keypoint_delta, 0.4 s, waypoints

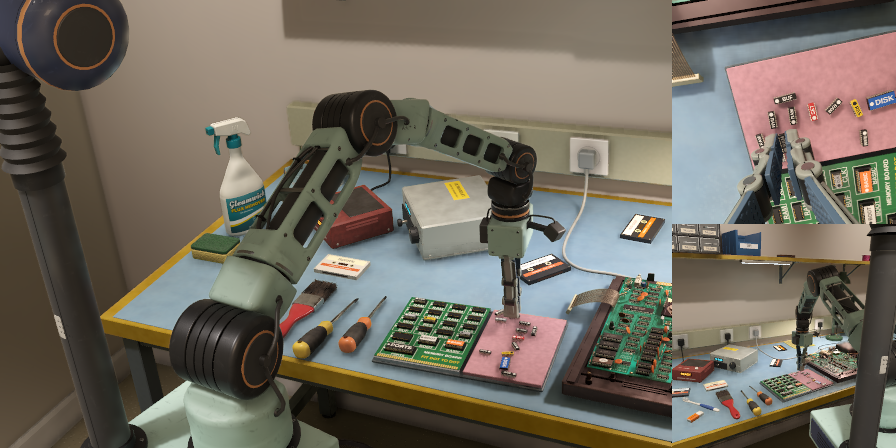R 217 932 1412, 0 100 -1, -35 -1 -94, 7. Base. Camera 1815, -5 46 89, 99 10 0

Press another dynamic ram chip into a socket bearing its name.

R424499556497500493502500504 B499500500
